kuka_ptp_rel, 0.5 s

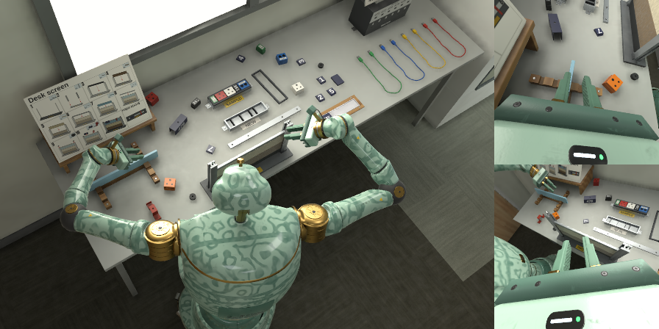R joints 78 79 -41 123 -85 79 -40, 436 -234 1139, 33 69 -64, 90 -44 -1, 23. L joints 74 68 -83 83 -59 55 -92, 555 325 872, 33 -70 -63, -90 -43 1, 23. Torso joints 277. Base. Camera -433 164 2642, 45 -13 -88, -15 -99 8

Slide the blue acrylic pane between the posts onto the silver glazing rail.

R: PTP_REL {A1 0.03, A2 -0.03, A3 0.00, A4 0.03, A5 -0.04, A6 0.02, A7 0.06}
L: PTP_REL {A1 -0.91, A2 -0.23, A3 0.59, A4 -3.36, A5 1.08, A6 2.49, A7 -4.00}
